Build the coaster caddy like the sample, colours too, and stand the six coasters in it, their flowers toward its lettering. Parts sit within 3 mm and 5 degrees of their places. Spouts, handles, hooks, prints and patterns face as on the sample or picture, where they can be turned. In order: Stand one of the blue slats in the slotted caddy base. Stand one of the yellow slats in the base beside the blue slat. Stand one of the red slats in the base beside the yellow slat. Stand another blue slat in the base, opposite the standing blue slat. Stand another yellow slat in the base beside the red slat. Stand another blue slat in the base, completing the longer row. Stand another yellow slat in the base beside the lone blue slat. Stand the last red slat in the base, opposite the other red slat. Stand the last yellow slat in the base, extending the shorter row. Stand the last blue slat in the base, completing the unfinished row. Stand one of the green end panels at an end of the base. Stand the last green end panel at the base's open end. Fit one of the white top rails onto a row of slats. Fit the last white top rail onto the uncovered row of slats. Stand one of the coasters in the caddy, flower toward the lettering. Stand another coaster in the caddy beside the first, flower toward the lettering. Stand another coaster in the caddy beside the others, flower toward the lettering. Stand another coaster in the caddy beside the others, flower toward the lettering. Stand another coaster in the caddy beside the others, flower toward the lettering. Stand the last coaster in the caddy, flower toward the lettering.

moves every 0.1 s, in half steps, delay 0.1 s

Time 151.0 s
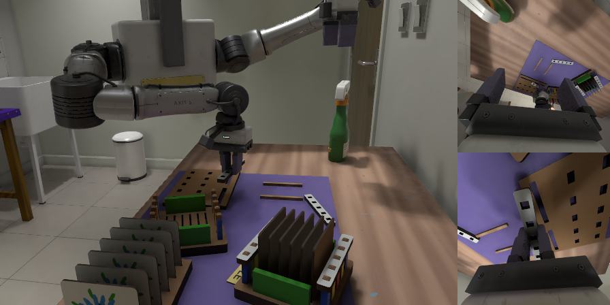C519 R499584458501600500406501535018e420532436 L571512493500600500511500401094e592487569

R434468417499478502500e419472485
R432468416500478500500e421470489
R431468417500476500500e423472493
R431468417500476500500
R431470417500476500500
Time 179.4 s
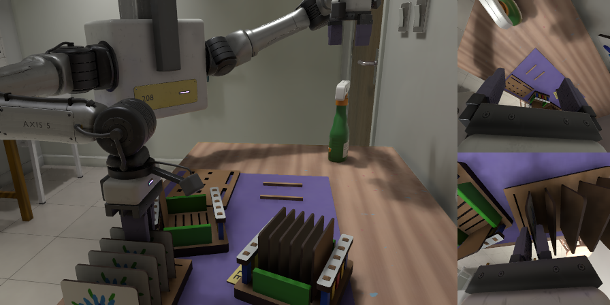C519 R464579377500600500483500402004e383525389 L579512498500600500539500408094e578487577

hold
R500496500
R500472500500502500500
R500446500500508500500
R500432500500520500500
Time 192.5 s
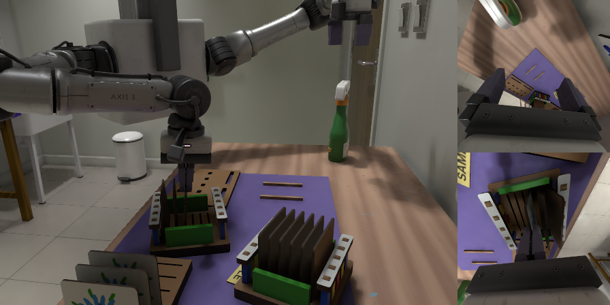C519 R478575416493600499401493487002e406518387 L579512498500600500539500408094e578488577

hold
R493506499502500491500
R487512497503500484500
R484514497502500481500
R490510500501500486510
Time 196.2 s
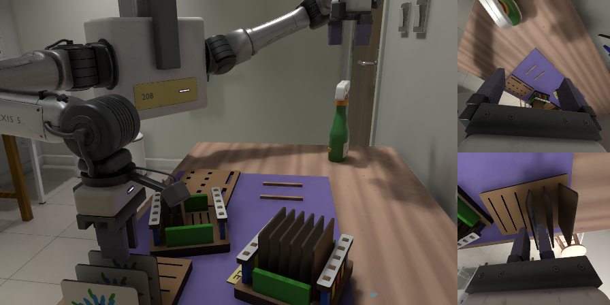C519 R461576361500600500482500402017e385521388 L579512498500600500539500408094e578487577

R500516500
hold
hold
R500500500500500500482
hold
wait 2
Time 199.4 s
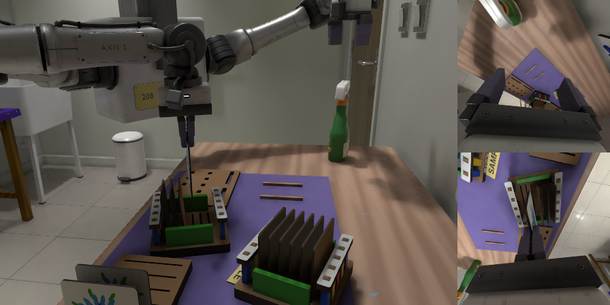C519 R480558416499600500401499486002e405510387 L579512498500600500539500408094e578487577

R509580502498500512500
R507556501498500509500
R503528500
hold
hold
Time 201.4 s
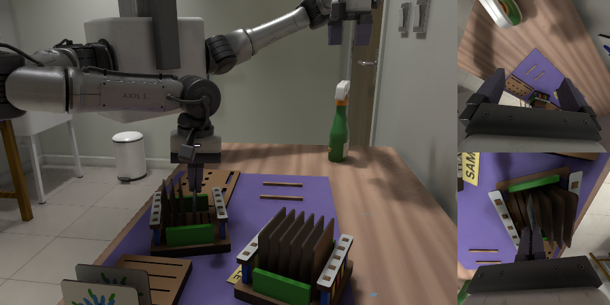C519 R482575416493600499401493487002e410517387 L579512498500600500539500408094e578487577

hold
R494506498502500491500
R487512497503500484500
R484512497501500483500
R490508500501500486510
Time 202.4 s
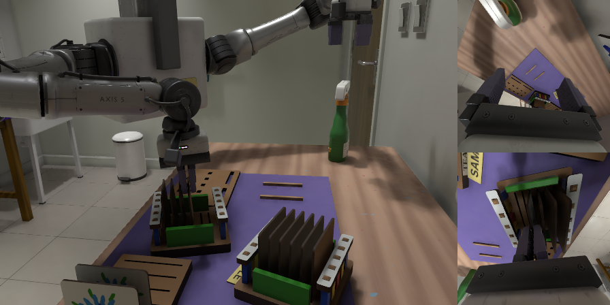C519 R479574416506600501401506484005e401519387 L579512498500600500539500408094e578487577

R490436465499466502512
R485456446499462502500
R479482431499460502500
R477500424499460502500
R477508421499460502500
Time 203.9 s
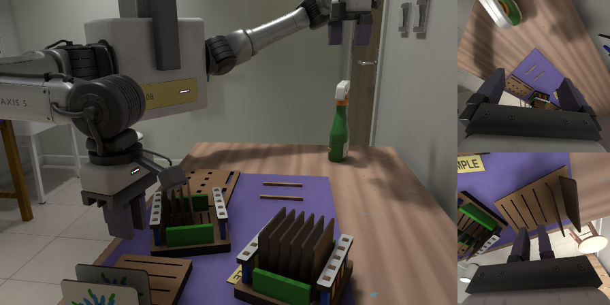C519 R462569361501600501467501406017e385517388 L579512498500600500539500408094e578487577

R486516447499470502500
R491522470499480502500e506500499
R496516486500490500500
hold
R500500500
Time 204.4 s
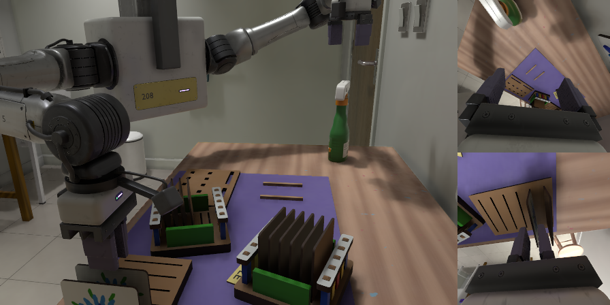C519 R460573352500600501483501402017e387518388 L579512498500600500539500408094e578487577

hold
hold
hold
R500512500
R500526500
R499532502
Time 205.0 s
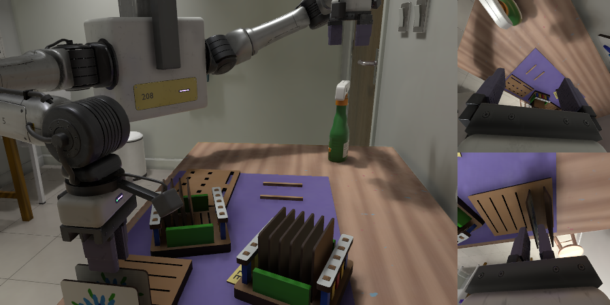C519 R460575353500600500482500402017e387519388 L579512498500600500539500408094e578487577

R499526502
R500514500
R500504500497500500500
hold
R500500500500500500482
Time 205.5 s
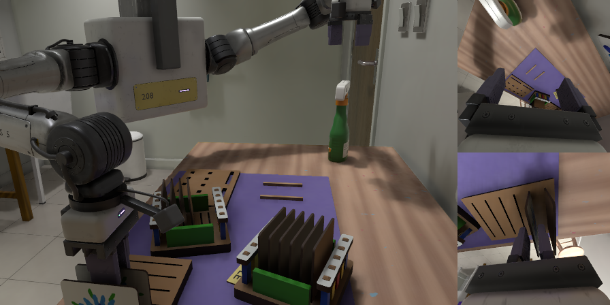C519 R460579353500600499483499402017e387520388 L579512498500600500539500408094e578487577

hold
hold
hold
hold
hold
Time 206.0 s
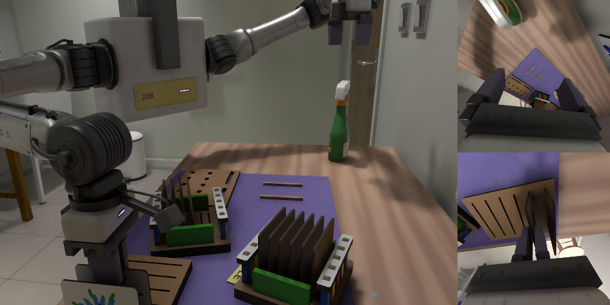C519 R460579353500600500482500402004e387520388 L579512498500600500539500408094e578487577

R500496500
R500472500
R502446504500506500500
R508432519500520500500
R514434540500534500500
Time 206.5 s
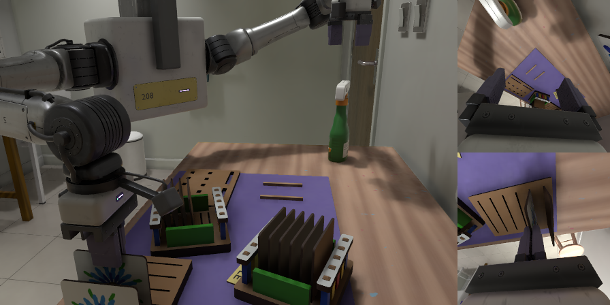C519 R460571353500600499479500402002e387518388 L579512498500600500539500408094e578487577

R522444562500538500500
R529456575500540500500e502476501
R532462584502540501500e507476501
R532464584503540500500e513476500
R532462584501540498500e517482498
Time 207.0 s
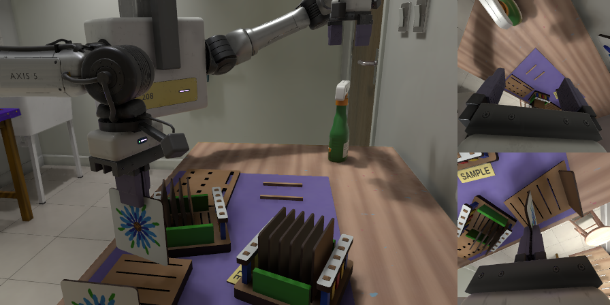C519 R468557373500600500444500417002e387511388 L579512498500600500539500408094e578487577

R532462584500540500500e523482498
R532464584500540500500e530478499
R529464584502542501500e531476500
R529462584503540500500e536474501
R531462582501540498500e540472502
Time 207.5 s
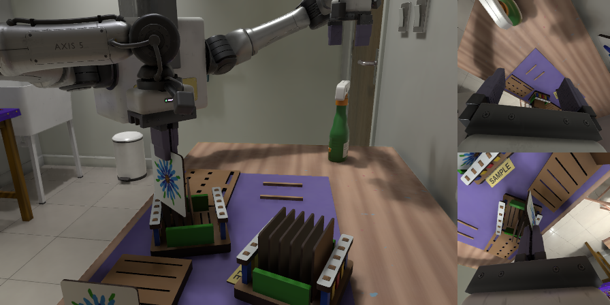C519 R476547395500600500418500443002e395505388 L579512498500600500539500408094e578487577

R532464584500540500500e544468503
R531470582500540500500
R528500573500540500500
R523536560501540498500
R513572537503532500500
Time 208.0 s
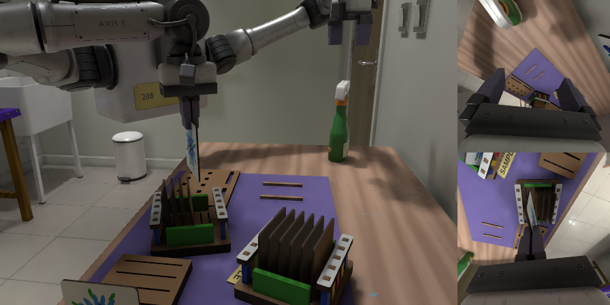C519 R483544413500600499404500472002e405500389 L579512498500600500539500408094e578487577

R506594515502522501500
R504606501499512507500
R507602501498504512500e535542498
R508582499498502512500e536530501
R506554499498500509500
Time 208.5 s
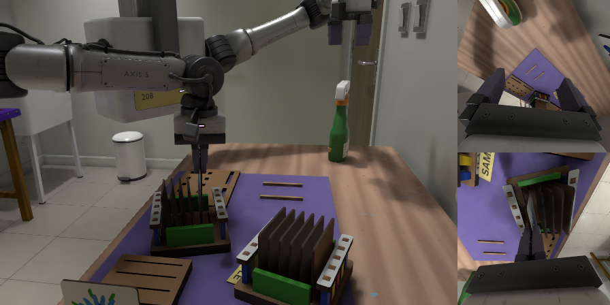C519 R486568417494600500401494486002e412510387 L579512498500600500539500408094e578487577

R503526500
R500508500
hold
hold
R500500500
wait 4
R502504501
R503506500
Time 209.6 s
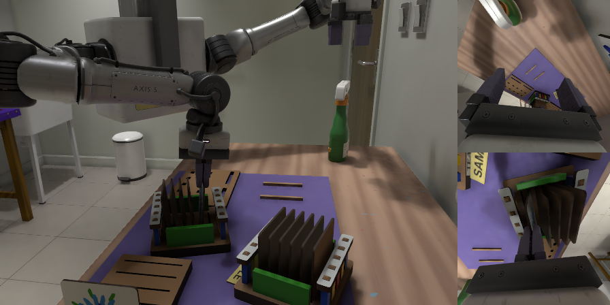C519 R486573417491600499401491486002e415513387 L579512498500600500539500408094e578487577

R507506501
R510504500
R504506501500500497500
R497506500501500496500
R494504501501500496500
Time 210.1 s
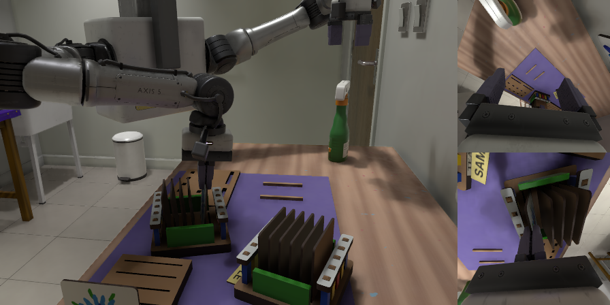C519 R487575417491600499401491487002e417514388 L579512498500600500539500408094e578487577

hold
R500500500
hold
R498502499501500498500
R493506499502500491500
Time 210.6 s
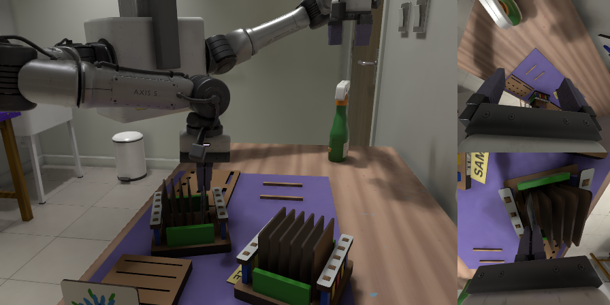C519 R487575417493600499401493486002e415514387 L579512498500600500539500408094e578487577

R487512497503500484500
R486512499503500484500
R488508498501500486510
R496504499501500493506
R498498499
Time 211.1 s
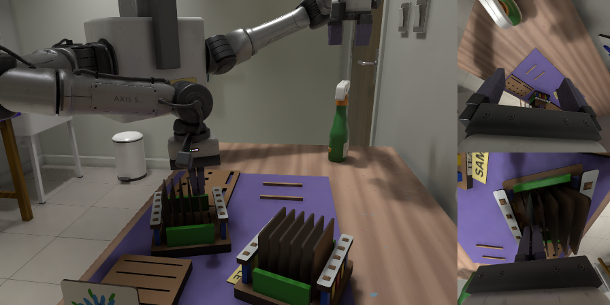C519 R484578416505600501401505486002e406517387 L579512498500600500539500408094e578487577

R500474500500496500500
R498448496500488500500
R494432479499476502500
R486430460497466503512e472460503
R478450438499462502500
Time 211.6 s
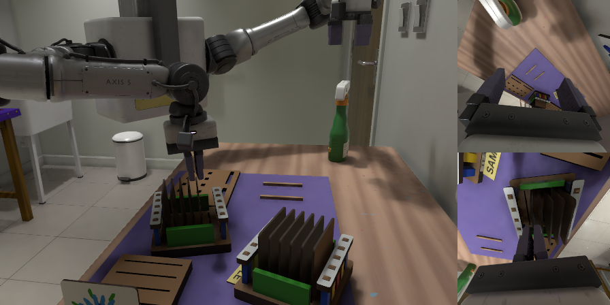C519 R483567414505600501403505475005e405513387 L579512498500600500539500408094e578487577

R473476423499460502500
R470500413499460502500
R470510411499460502500
R470514411499460502500
R469512412497460503500e472504503
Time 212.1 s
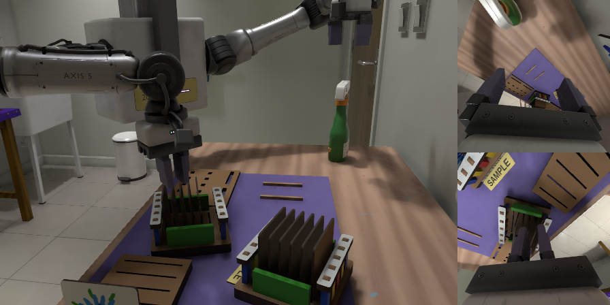C519 R475563393503600502418504442017e393511388 L579512498500600500539500408094e578487577

R470512411497460503500
R470512411497460500500
R470514411497458500500
R469512412499458502500
R470512413499460502500
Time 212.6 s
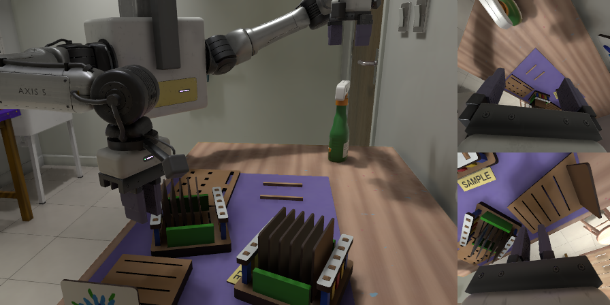C519 R467566369501600501445502417017e387514388 L579512498500600500539500408094e578487577

R473512413497460500500
R472514415497460500500e506500499
R472514420499464502500
R482516441499472502500
R490522465497480500500
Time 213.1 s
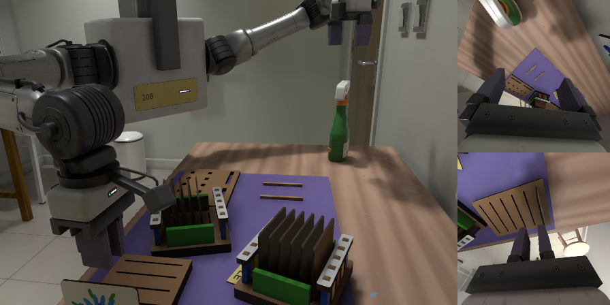C519 R459570348500600501476501403017e388515388 L579512498500600500539500408094e578487577

R496518486497488500500
hold
hold
hold
hold
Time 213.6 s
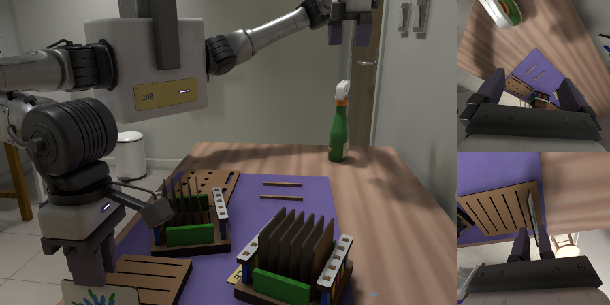C519 R458573345500600500483500401017e389517388 L579512498500600500539500408094e578487577

R500512500
R500524500
R502530501
R502526501
R500516500500502500500
hold
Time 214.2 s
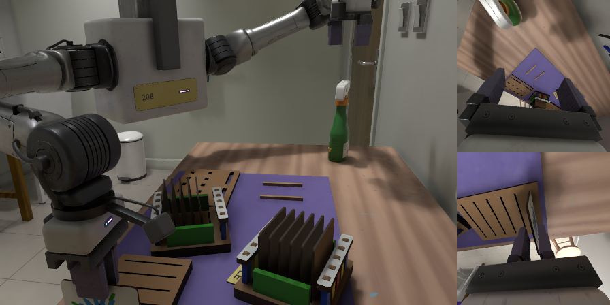C519 R458578345500600500483500401017e390519388 L579512498500600500539500408094e578487577

hold
R500500500500500500482
hold
hold
hold
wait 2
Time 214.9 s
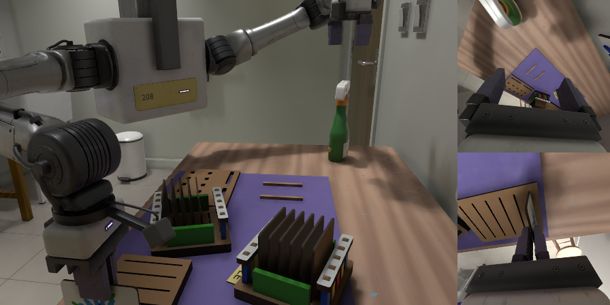C519 R458579345500600500482500402004e390520388 L579512498500600500539500408094e578487577

R500496500
R500472500
R502444504500506500500
R511430525500520500500
R520432548503534500500
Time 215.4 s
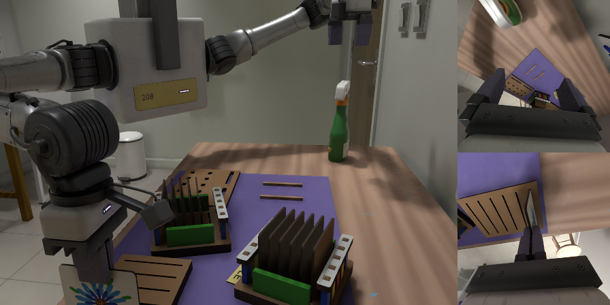C519 R459569347500600499476499403002e389516388 L579512498500600500539500408094e578487577

R530444571502538501500e499470502
R535456586500540500500e499474502
R537462593500540500500e504476501
R539466594501540498500e510480500
R539464594501540498500e518480500
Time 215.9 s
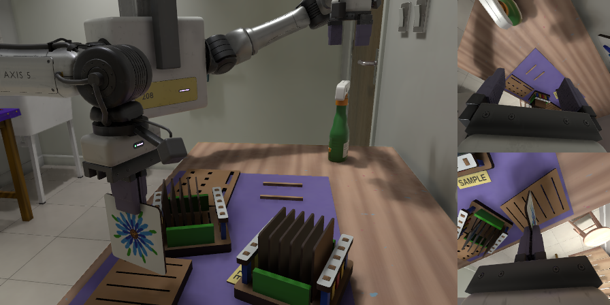C519 R468557368500600499444499417002e389510388 L579512498500600500539500408094e578487577

R539464594502540501500e524480499
R539462594502540501500e531476500
R540462593500542500500e536472501
R539464594501542498500e540472502
R539464594501540498500
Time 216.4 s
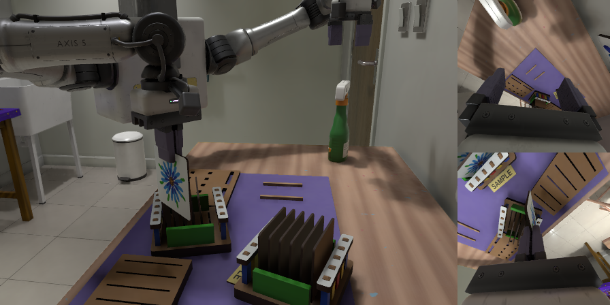C519 R479547393500600499417500444002e397503388 L579512498500600500539500408094e578487577

R539464594500540500500
R539468591500540500500
R535496583503540500500
R530532571503540500500e550496505
R517572542500532500500e534518500
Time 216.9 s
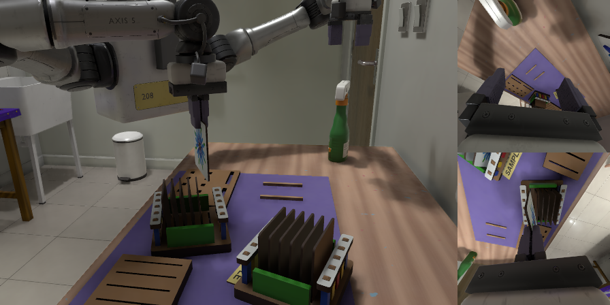C519 R488545415500600500403500476002e411498389 L579512498500600500539500408094e578487577

R507598516500522500500e518538494
R503610503501512506500
R507602501498504512500
R510580500498500512500
R507556501498500509500
